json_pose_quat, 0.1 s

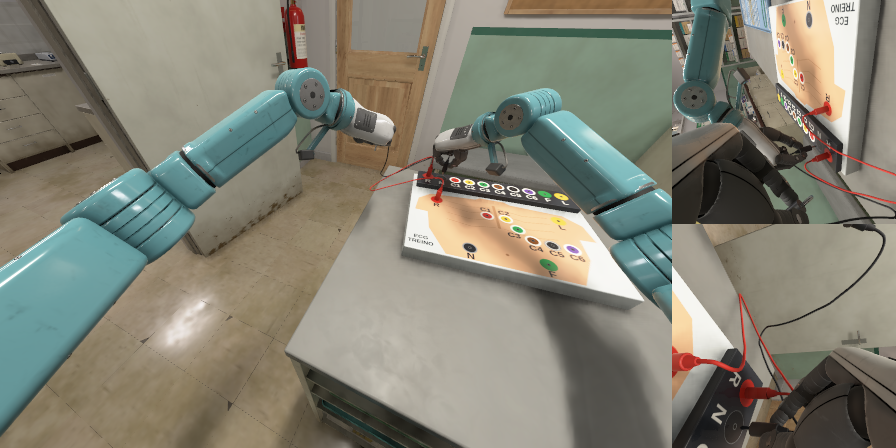R 754 -298 98, 46 -33 -82, 60 80 2, 0, tips 17 36 124, 17 58 125, 7 45 63. L 705 -93 177, 79 -26 -56, 31 95 0, 1, tips 16 -35 124, 16 -57 126, 7 -45 62. Base. Head 0 43. Camera 203 0 388, 73 0 -68, 0 -100 0
{"right": {"position": [0.754, -0.298, 0.098], "rotation": [0.283, 0.306, 0.905, -0.087], "gripper": 0.000, "thumb": [0.017, 0.036, 0.124], "index": [0.017, 0.058, 0.125], "middle": [0.007, 0.045, 0.063]}, "left": {"position": [0.705, -0.093, 0.177], "rotation": [0.465, 0.139, 0.871, -0.072], "gripper": 0.001, "thumb": [0.016, -0.035, 0.124], "index": [0.016, -0.057, 0.126], "middle": [0.007, -0.045, 0.062]}, "base": [0.000, 0.000, 0.000], "head": [0.001, 0.751]}

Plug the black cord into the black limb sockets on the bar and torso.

{"right": {"position": [0.754, -0.298, 0.095], "rotation": [0.270, 0.306, 0.909, -0.087], "gripper": 0.001, "thumb": [0.019, 0.051, 0.119], "index": [0.019, 0.044, 0.119]}, "left": {"gripper": 0.000, "thumb": [0.017, -0.046, 0.121], "index": [0.017, -0.047, 0.122]}, "head": [0.003, 0.749]}
